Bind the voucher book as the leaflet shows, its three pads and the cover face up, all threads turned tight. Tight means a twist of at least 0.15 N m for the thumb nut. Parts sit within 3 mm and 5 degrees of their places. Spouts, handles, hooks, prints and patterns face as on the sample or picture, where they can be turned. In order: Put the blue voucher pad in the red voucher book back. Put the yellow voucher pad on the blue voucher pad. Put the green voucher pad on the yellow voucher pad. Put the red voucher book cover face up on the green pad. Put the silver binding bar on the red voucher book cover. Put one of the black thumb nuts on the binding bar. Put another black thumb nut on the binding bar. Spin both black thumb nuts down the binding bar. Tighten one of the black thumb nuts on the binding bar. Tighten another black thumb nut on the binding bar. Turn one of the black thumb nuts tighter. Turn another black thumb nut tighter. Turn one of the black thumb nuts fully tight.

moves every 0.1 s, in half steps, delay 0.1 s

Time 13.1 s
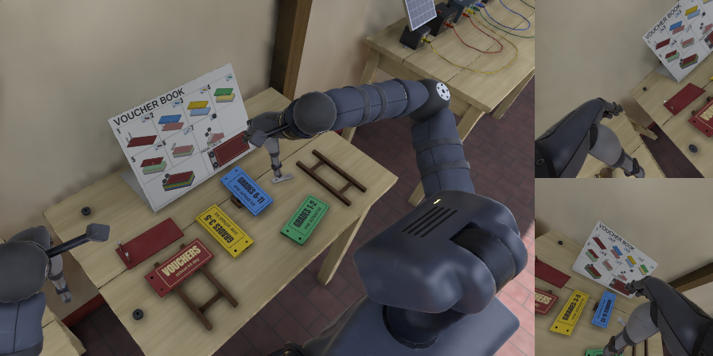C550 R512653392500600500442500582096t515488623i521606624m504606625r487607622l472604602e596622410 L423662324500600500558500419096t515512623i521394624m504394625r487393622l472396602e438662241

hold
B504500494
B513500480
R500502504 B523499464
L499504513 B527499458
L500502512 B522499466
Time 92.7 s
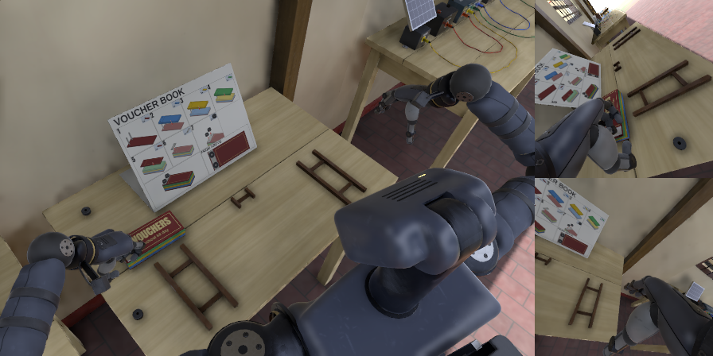C550 R594653426500600500452500588096t515488623i521606624m504606625r487607622l472604602e673646387 L439709345500600497443498418020t517478607i517428608m506457574r490460566l479461560e432652251

L528530431503478501500
L520542452503484501500
L511550472500490500500
L504552488500496500500
L501548497
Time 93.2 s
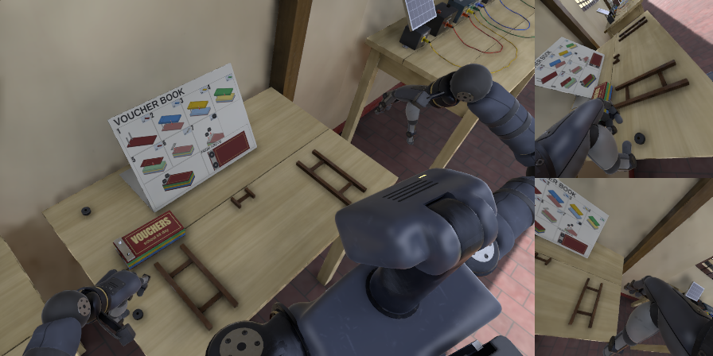C550 R594653426500600500452500588096t515488623i521606624m504606625r487607622l472604602e673646387 L446719329500600500459500409020t517478607i517428608m506457574r490460566l479461560e442646234

L499536498
L500524500
hold
L500502500
hold
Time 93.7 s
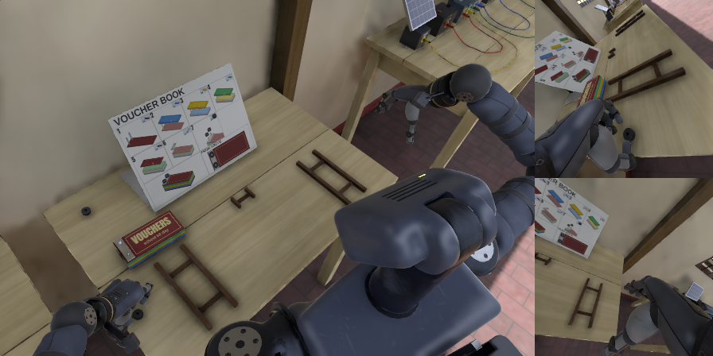C550 R594653426500600500452500588096t515488623i521606624m504606625r487607622l472604602e673646387 L446726329500600500459500409020t517478607i517428608m506457574r490460566l479461560e440646236

hold
L500506500
L498514501
L498520501
L500522500t500495500i500505500
L500518500
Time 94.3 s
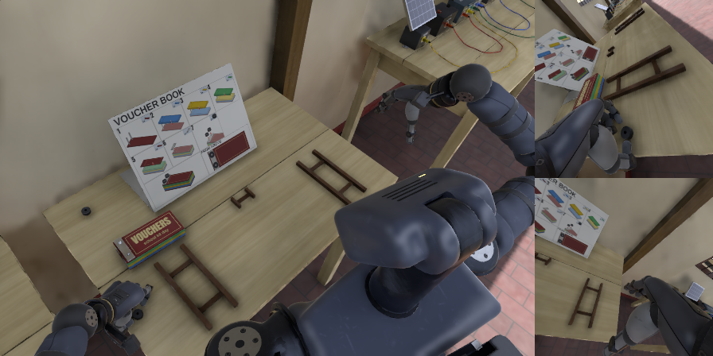C550 R594653426500600500452500588096t515488623i521606624m504606625r487607622l472604602e673646387 L446730329500600500459500409020t517478607i517428608m506457574r490460566l479461560e440647237

L500512500i501505500
Li501505500
Li501505500
Lt500498500i500505500
Lt500497500i500505500
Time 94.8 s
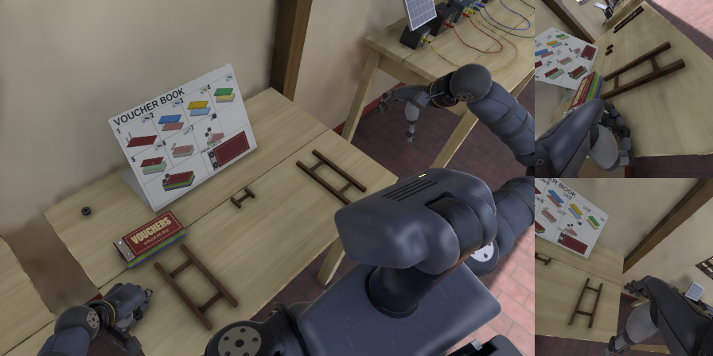C550 R594653426500600500452500588096t515488623i521606624m504606625r487607622l472604602e673646387 L446732329500600500459500409011t517473607i518436608m506457574r490460566l479461560e439647238

Lt500500499i500501499
Lt501498498i501503498m500500498r500500498l500500499
Lt501496498i501504497m500500497r500500497l500500497
Lm500500497
Lt500496499i501506498m500500497r500500497l501500497
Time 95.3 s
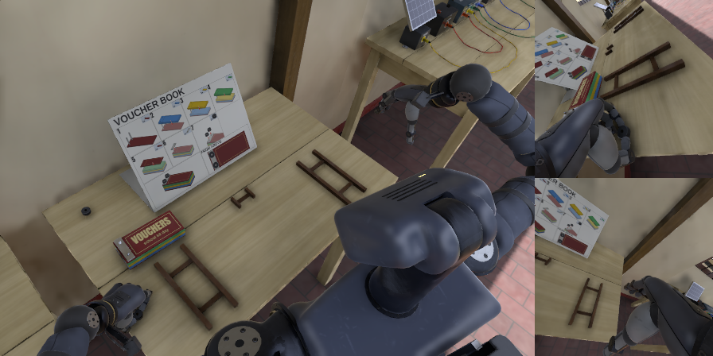C550 R594653426500600500452500588096t515488623i521606624m504606625r487607622l472604602e673646387 L446732329500600500459500409009t518471606i518438608m506457572r490460564l479461558e439647238

Lm500500497r500500497l501499498
Lm500500497l501499498
L500492500m500500497r500500497l500500498
L500484500
L500470500m500500497r500500497l500500498e509502488
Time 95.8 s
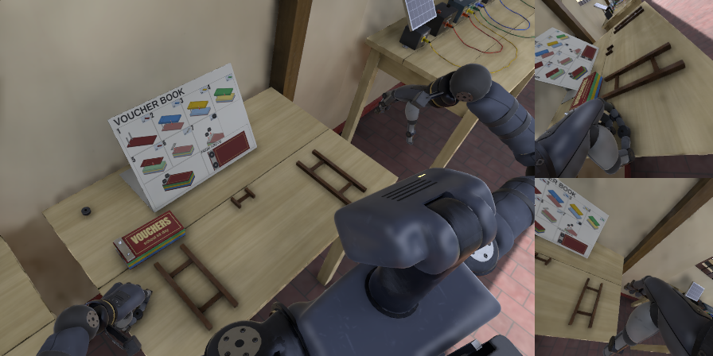C550 R594653426500600500452500588096t515488623i521606624m504606625r487607622l472604602e673646387 L446731329500600500459500409008t518471607i518437608m506457567r490460560l479460554e439647238

L500458500
L501450502
L498448508m500499498r499499498l500499498
L491450524
L486456542
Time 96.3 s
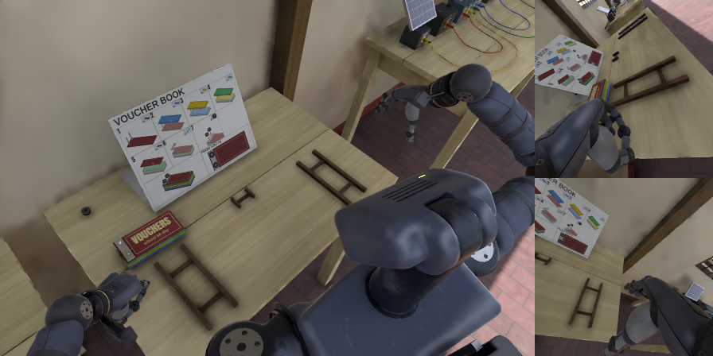C550 R594653426500600500452500588096t515488623i521606624m504606625r487607622l472604602e673646387 L445718330500600500459500409009t518470607i518437608m506456564r490459557l479459552e441647234

L476466564m500499499r500498499l500499499
L469478583
L467490594
L465502595
L469512586e467522584
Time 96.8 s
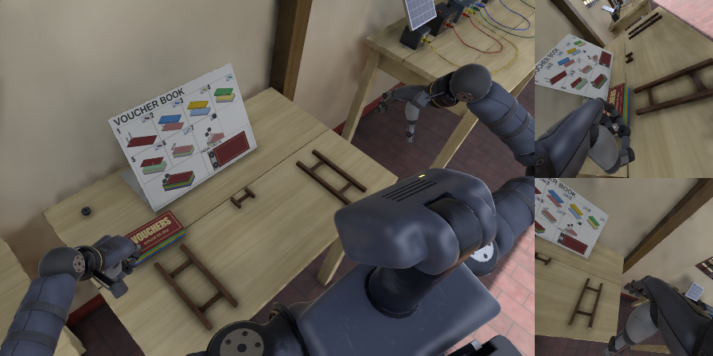C550 R594653426500600500452500588096t515488623i521606624m504606625r487607622l472604602e673646387 L437712353500600500459500409009t518470607i518437608m506455563r490457556l478458550e430654254

L476516571e477512569
L483516548
L489512528
L496506512
hold
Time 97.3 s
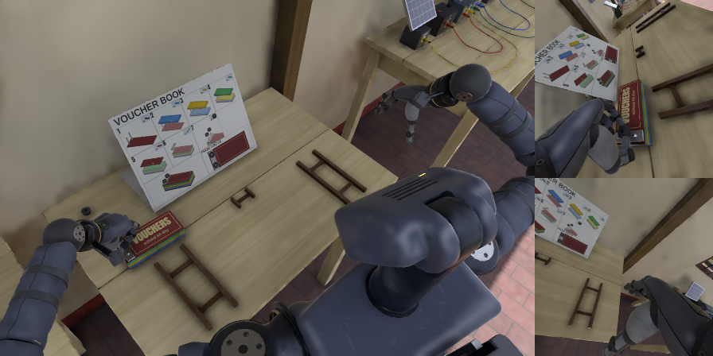C550 R594653426500600500452500588096t515488623i521606624m504606625r487607622l472604602e673646387 L433716365500600500459500409009t518470607i518437608m506455563r490457556l478458550e427656266

hold
hold
L503502493
L504502488
L506504487
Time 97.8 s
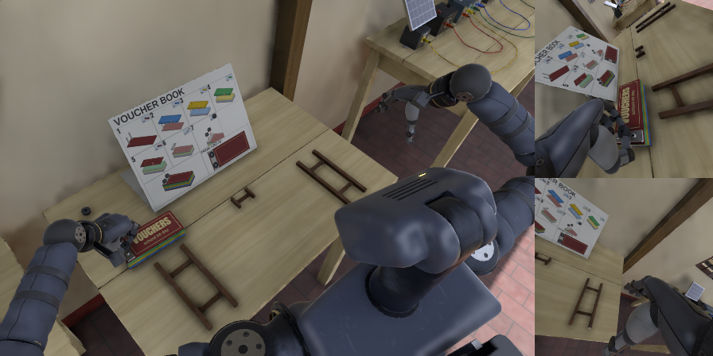C550 R594653426500600500452500588096t515488623i521606624m504606625r487607622l472604602e673646387 L433716365500600500459500409009t518470607i518437608m506455563r490457556l478458550e427657266

L506508487
L504508491
L502506496
L502506499
L500506500
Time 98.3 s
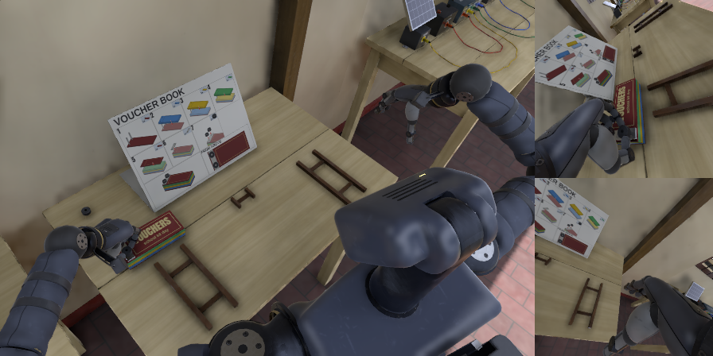C550 R594653426500600500452500588096t515488623i521606624m504606625r487607622l472604602e673646387 L434718362500600500459500409009t518470607i518437608m506455563r490457556l478458550e427656264

L500506500
L500504500
L500504500
L500504500
L500504500
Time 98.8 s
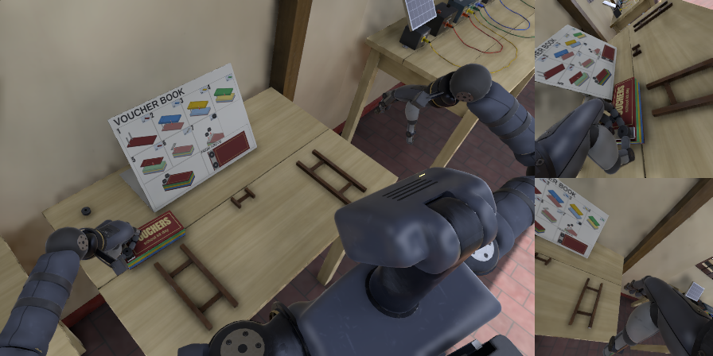C550 R594653426500600500452500588096t515488623i521606624m504606625r487607622l472604602e673646387 L434719362500600500459500409009t518470607i518437608m506455563r490457556l478458550e427657264

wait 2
L500502500t499499499i500503498
L500500500t499500500i500501500
L500496500t500502500i500499500
L500492500t500503500i500497500
L500486500t500504501i500496500
L500476500t499505500i499493499m500501503r500501502l500501501
